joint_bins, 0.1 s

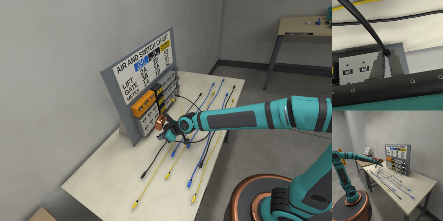R joints 9 -6 123 26 16 -31, 714 -79 82, 75 0 -66, 0 100 1, 14. Camera 409 413 756, 34 -68 -65, -93 -34 -13

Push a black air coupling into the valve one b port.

128 134 123 100 127 160 0
